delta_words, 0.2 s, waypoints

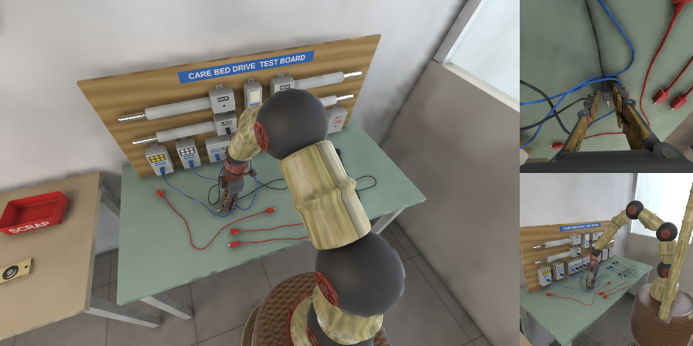R -133 818 479, -23 97 -12, 46 0 -89, 28. Base. Head -19 52. Camera 1644, 0 79 61, 100 0 0

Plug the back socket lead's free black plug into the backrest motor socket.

R right 2 down 1 away 1 ccw 1 B500500500 E500500
